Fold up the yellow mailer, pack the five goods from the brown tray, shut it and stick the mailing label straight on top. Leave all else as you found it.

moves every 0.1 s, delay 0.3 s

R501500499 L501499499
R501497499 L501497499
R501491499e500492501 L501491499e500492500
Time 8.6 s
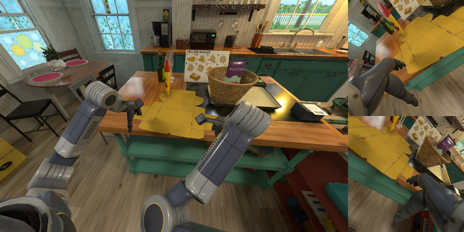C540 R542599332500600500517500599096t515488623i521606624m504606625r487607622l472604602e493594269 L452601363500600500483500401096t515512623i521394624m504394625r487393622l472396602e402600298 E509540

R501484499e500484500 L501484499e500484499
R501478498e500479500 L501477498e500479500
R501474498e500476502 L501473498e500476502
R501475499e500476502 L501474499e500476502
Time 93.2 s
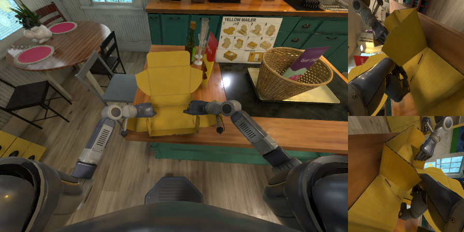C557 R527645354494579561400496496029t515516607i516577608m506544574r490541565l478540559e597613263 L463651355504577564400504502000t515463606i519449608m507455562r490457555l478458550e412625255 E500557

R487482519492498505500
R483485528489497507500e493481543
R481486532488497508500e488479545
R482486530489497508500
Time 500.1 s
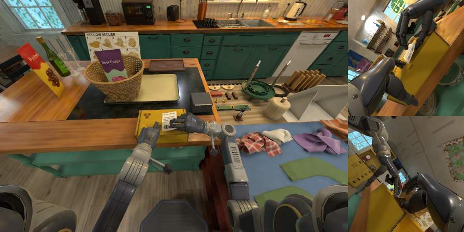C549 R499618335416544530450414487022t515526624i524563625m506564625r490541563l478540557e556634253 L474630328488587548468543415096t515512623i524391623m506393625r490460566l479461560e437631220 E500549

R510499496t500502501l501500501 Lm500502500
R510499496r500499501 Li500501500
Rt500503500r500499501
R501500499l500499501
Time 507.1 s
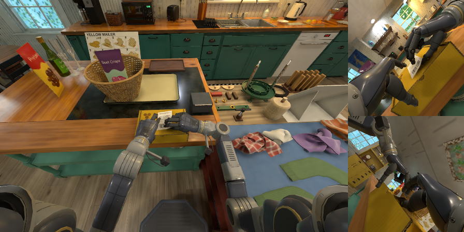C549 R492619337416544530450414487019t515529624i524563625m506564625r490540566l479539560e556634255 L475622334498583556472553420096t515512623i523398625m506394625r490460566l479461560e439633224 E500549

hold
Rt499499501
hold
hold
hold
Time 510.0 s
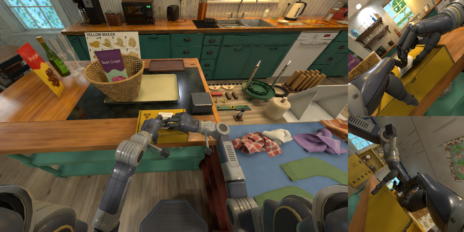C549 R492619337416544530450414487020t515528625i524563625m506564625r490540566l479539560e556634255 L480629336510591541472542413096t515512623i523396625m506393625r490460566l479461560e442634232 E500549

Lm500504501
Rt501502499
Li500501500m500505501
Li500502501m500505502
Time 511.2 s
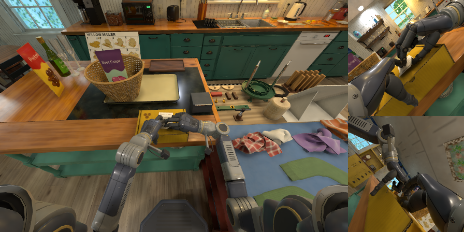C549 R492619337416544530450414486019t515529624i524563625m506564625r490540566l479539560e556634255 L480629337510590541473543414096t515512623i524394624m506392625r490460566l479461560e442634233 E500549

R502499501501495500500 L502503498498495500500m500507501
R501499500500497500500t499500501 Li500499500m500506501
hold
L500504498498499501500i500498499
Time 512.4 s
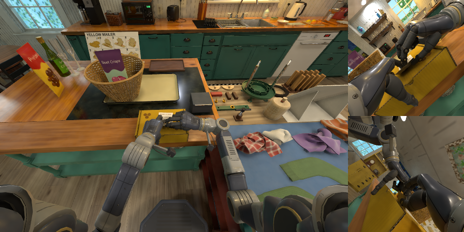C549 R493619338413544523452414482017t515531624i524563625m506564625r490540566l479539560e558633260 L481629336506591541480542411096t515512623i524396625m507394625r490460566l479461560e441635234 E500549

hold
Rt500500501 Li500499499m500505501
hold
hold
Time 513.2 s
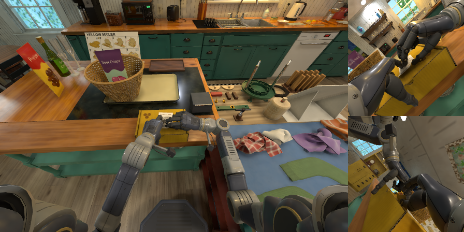C549 R494619338413544523452414482018t515530625i524563625m506564625r490540566l479539560e558633260 L481629336506591541480541411096t515512623i523395625m506394625r490460566l479461560e441635234 E500549

Li500495497
hold
Li500494497
Li500498499
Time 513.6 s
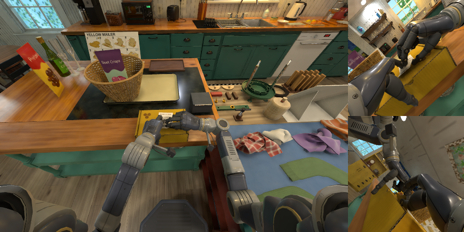C549 R494619338413544523452414482018t515530625i524563625m506564625r490540566l479539560e558633260 L481629336506591541480541411096t515512623i524395624m507394625r490460566l479461560e441635234 E500549

Li501500500m500504501
Li500501500
Li500499500
Lm499504500
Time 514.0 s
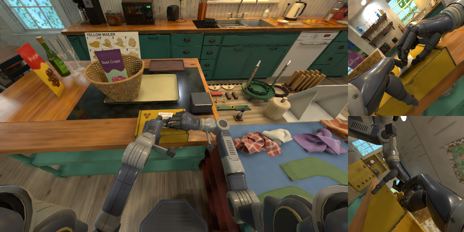C549 R494619338413544523452414482018t515530624i524563625m506564625r490540566l479539560e557633260 L481628336506591541480542411096t515512623i523394624m506394626r490460566l479461560e441635234 E500549

Li500498499
Li500498499
hold
hold
hold
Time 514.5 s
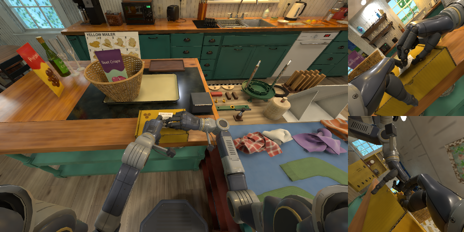C549 R494619338413544523452414482018t515530624i524563625m506564625r490540566l479539560e557633260 L481629336506591541480542411096t515512623i523396625m506394625r490460566l479461560e441635234 E500549

Li501497499m500504501
hold
hold
Li500498499
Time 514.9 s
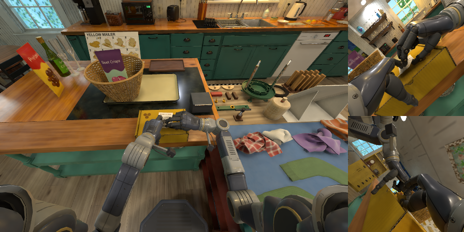C549 R494619338413544523452414482018t515530624i524563625m506564625r490540566l479539560e557633260 L481629336506591541480541411096t515512623i523395625m506394625r490460566l479461560e441635234 E500549

Li499500500
L499504500i500501500
R501499498 L499506500
R504498497 L499507499
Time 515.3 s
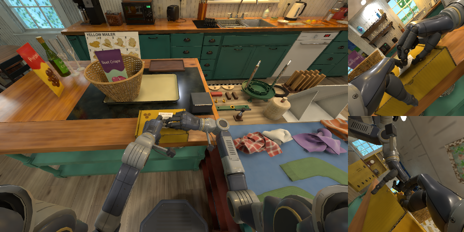C549 R494619338413544523452414482018t515530624i524563625m506564625r490540566l479539560e558633260 L481629336506591541480541411096t515512623i524394624m506394625r490460566l479461560e441635234 E500549

R509498497 Lm499503501
R512499497e505501498
R512499496 Li500498499
R512498496
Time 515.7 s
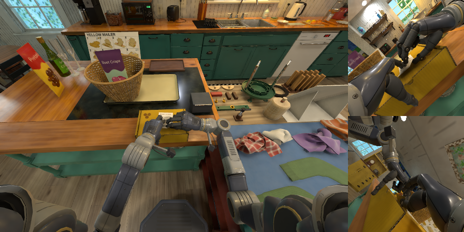C549 R496619337413544524452414482018t515530624i524563625m506564625r490540566l479539560e558633260 L481629336506591542480542412096t515512623i524395625m506394625r490460566l479461560e441634233 E500549

R512498496
R512498497 Lm500504502
R512497497
R514495496
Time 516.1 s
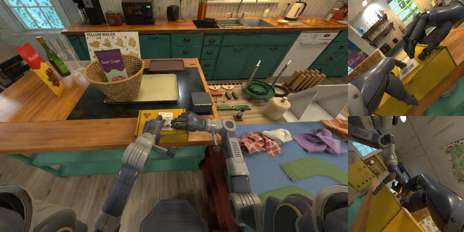C549 R501618335413544524452414482018t515530624i524563625m506564625r490540566l479539560e559633258 L481629336506590542480543412096t515512623i524395625m506394625r490460566l479461560e441634233 E500549

R516492496 Li500497499
R517490496
R519488496
R515490497
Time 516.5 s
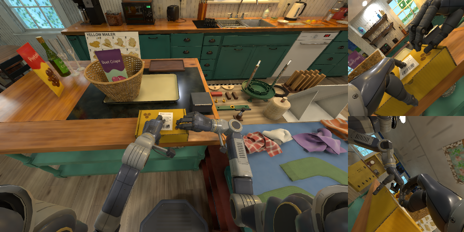C549 R507616334413544523452414482018t515530624i524563625m506564625r490540566l479539560e559633258 L481629336506590542480543412096t515512623i524395625m506393626r490460566l479461560e441634233 E500549

R506495499 Li500501500m499505501
hold
hold
hold
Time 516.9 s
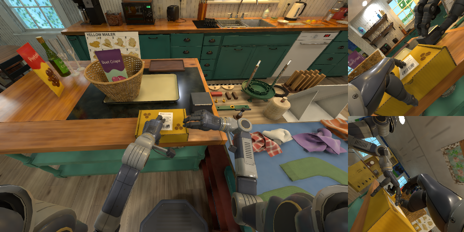C549 R514612333413544524452414482018t515530624i524563625m506564625r490540566l479539560e560633258 L481629336506590542480543412096t515512623i524393624m506393626r490460566l479461560e441634233 E500549

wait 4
Li501498499
hold
Lm500505501
hold
Li500497499
hold
hold
hold
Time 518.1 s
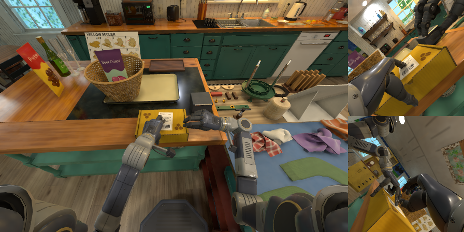C549 R514612333413544523452414482018t515530624i524563625m506564625r490540566l479539560e560633258 L481629336506590542480543412096t515512623i524395625m506393625r490460566l479461560e441634233 E500549

R510495496500503499500t500496500i500505500m500504500 L499499500i500501500
R519491493500507499500t500488500i500513500m500512500 L499492498497500500500
R522490492500508500500t500480500i500521500m500520500 L498490488496503500500m499505501
R522490492500508500500t500475500i500525500m500525500 L497491478496505500500m500501500
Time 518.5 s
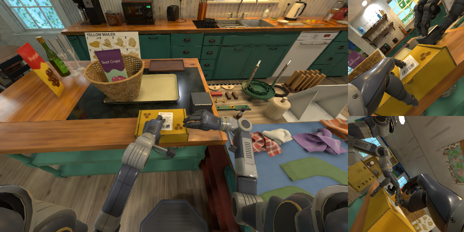C549 R514612333414544524451414482019t515530624i524563625m506564625r490540566l479539560e560633258 L481629336506591542480542412096t515512623i524393624m507393625r490460566l479461560e441634233 E500549

R522489491500508500500t500473500i500526500m500526500 L497496476497505500500m500497499
R521490491500508500500t501479500i500523499m500524500 L497500480497505500500m500496499
R521490493500508500500t500485499 L498504489
R521490493500508500500m500507499 L499507497m500498500
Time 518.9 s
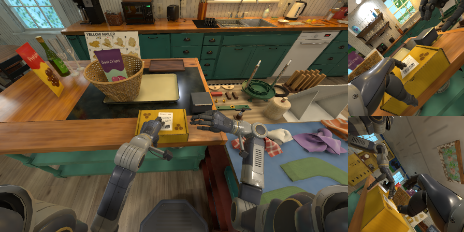C549 R524608329418545534449415489065t515507624i524587625m506587626r490540566l479539560e559634252 L480625330508593537476538411096t515512623i523398625m506398626r490460566l479461560e441634233 E500549

R522490493500508500500t500497499 L500509500
R520491493500507500500 L500508499
R511494495500504500500 L500507499499500500500
L500504500i501496499
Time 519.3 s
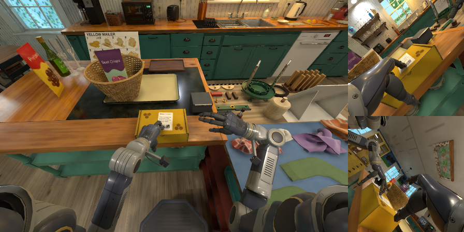C549 R536603326423545546448415496096t515489623i524606624m506606625r490540566l479539560e556635248 L480628326509593535473536411096t515512623i523397625m506394625r490460566l479461560e440633227 E500549

R500500500 L500497500
L502490500
L514490499
L523496498i500499500
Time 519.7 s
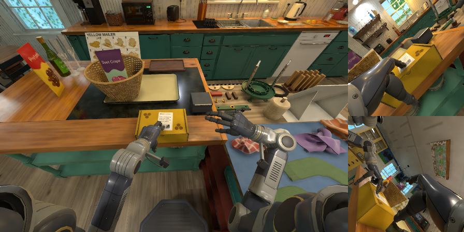C549 R539601326425545549448415498096t515488623i524606624m506606625r490540566l479539560e556635248 L480628326509593535473536411096t515512623i524395625m506393625r490460566l479461560e440633227 E500549

L517503498
L506507499
L500509499
L498509499
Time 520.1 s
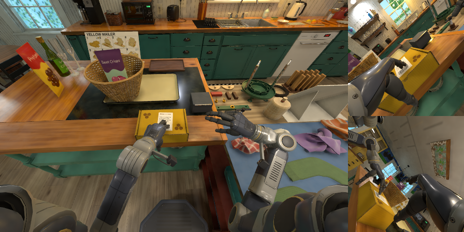C549 R539601325425545549448415498096t515488623i524606624m506606625r490540566l479539560e556635248 L487626326509594534472535411096t515512623i524394624m506394625r490460566l479461560e440634233 E500549

L499507499i500501500
L499504499
L499497500m500503501
L499490502497500501500m500504501
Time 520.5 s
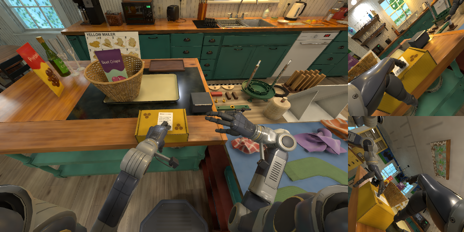C549 R539601325425545549448415498096t515488623i524606624m506606625r490540566l479539560e556635248 L487628326510593536473537411096t515512623i524393624m506391625r490460566l479461560e439634230 E500549

L500487512493500502500
L501488522489499503500m500501500
L501491525488499503500m500499500
L501494522489499503500
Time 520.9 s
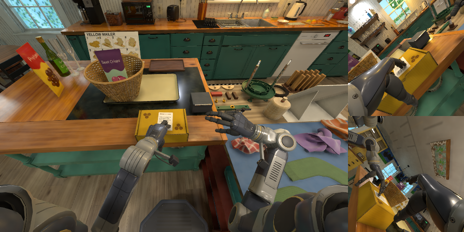C549 R539601325425545549448415498096t515488623i524606624m506606625r490540566l479539560e556635248 L487625328508595531472532409096t515512623i524394624m506395626r490460566l479461560e442635240 E500549

L500499512493499502500
L499504502498500501500
L499507498
L499508499
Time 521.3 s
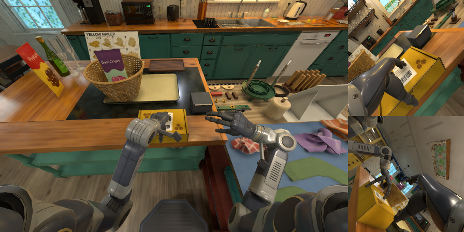C550 R539601325425545549448415498096t515488623i524606624m506606625r490540566l479539560e556635247 L487623336503599515473516405096t515512623i524394624m506394626r490460566l479461560e447633261 E500549

L499508500m500501500
L500505500
L500499500m500502501
L500492502497500501500
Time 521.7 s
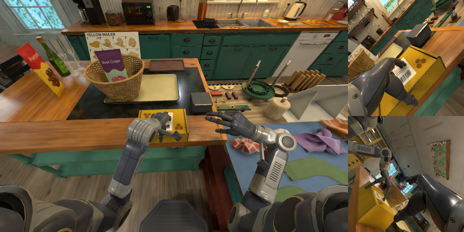C549 R539601325425545549448415498096t515488623i524606624m506606625r490540566l479539560e556635249 L487625337503598518472518406096t515512623i524394624m506392625r490460566l479461560e446634259 E500549

L500488511492500502500m500502501
L500488520488500503500m500501500
L501491524487500503500m500499500
L501494522488500503500m500499500
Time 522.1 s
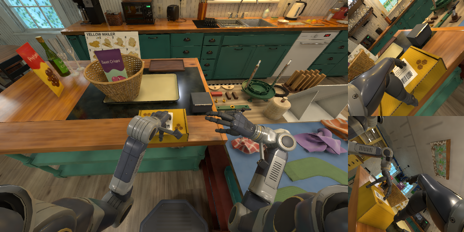C549 R539601325425545549448415498096t515488623i524606624m506606625r490540566l479539560e556635248 L487622339502599512472512405096t515512623i524394624m506394625r490460566l479461560e448632267 E500549

L500499512492500502500
L499504503
L499507499
L499509498
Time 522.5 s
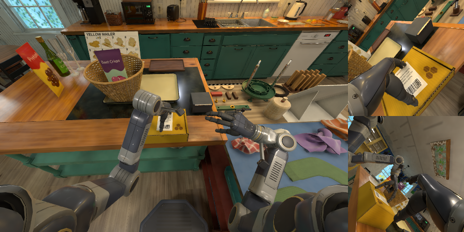C550 R539601325425545549448415498096t515488623i524606624m506606625r490540566l479539560e556635247 L488620347497600495472495404096t515512623i524394624m506394626r490460566l479461560e452625281 E500549

hold
hold
L499500499
L496494499
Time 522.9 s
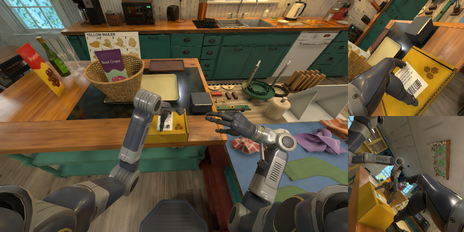C549 R539601325425545549448415498096t515488623i524606624m506606625r490540566l479539560e556635248 L488621348498600496472496404096t515512623i524394624m506393625r490460566l479461560e452625282 E500549

L485493500
L476496499
R499499498 L482502498
L493507498
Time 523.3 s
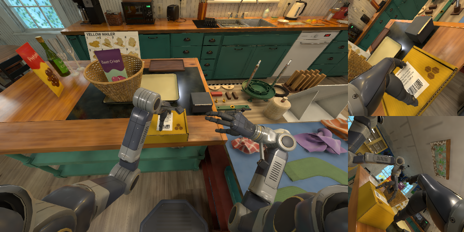C550 R539601325425545549448415498096t515488623i524606624m506606625r490540566l479539560e556635247 L485619347497600495472494404096t515512623i524394624m506393625r490460566l479461560e451624282 E500549

L499508499
L500508499
L500508499
hold
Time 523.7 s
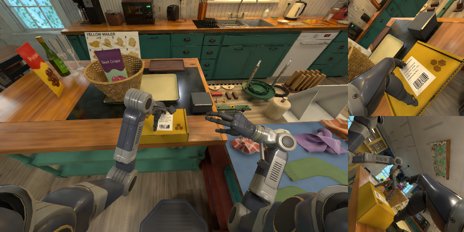C549 R539601325425545549448415498096t515488623i524606624m506606625r490540566l479539560e556635248 L481621348497600495472495404096t515512623i524394624m506394625r490460566l479461560e449626281 E500549

L499500499
L499493499
L500493500
hold
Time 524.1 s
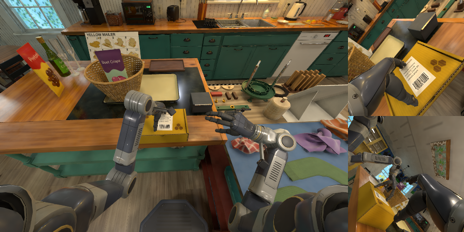C549 R539601326425545549448415498096t515488623i524606624m506606625r490540566l479539560e556635248 L481621348498600497472496404096t515512623i524394624m506394625r490460566l479461560e449626280 E500549

hold
hold
hold
hold
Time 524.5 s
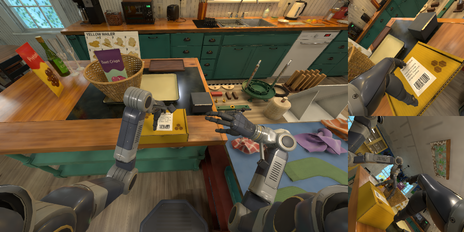C550 R539601325425545549448415498096t515488623i524606624m506606625r490540566l479539560e556635248 L481619347497600494472494404096t515512623i524394624m506393626r490460566l479461560e450625282 E500549

L499499499
hold
L499499499
hold
hold
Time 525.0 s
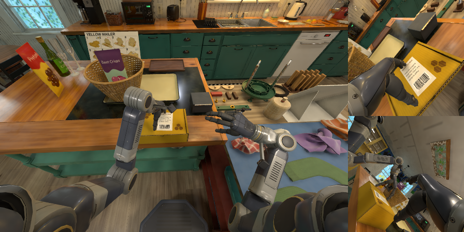C550 R539601325425545549448415498096t515488623i524606624m506606625r490540566l479539560e556635248 L480619347497600494472494404096t515512623i524394624m506393626r490460566l479461560e450625282 E500549

hold
L492490494506500499500
L484481488512500497500
L474481484513502496500
L466483483512504496500
L461485483512504496500
